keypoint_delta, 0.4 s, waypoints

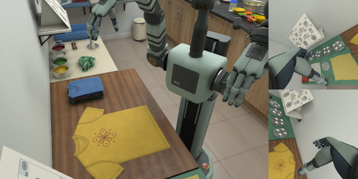R -97 271 677, 0 100 0, -67 0 -74, 81, tips 13 -10 103, 18 89 104, 3 90 105, -11 90 102. L 248 309 408, 0 100 0, 68 0 74, 81, tips 13 10 103, 18 -89 104, 3 -89 105, -11 -90 102. Base. Camera 835, 0 60 80, 100 0 0

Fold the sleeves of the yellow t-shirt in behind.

R494513502489500488510500510t500512501i500488501m500487500r500487500 L494511503497500481503501519t500488501i500512501m500513500r500513500 B500500500
